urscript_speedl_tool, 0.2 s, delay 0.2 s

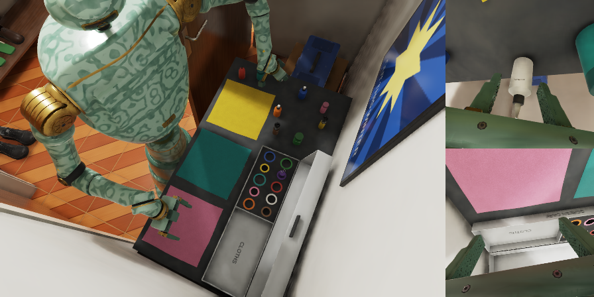R -199 1137 162, 45 88 -16, 33 1 94, 110. L 219 1253 861, 42 86 30, -59 0 81, 54. Base. Camera 1299, -4 93 36, 100 5 0

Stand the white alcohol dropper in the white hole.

speedl(in_tool([0.000, 0.000, 0.000, 0.00, 0.00, 0.00]), a=5) # right
rq_move(0) # right
speedl(in_tool([0.000, 0.000, 0.000, 0.00, 0.00, 0.00]), a=5) # left
rq_move(149) # left
set_base([0.000, 0.000, 0.00])
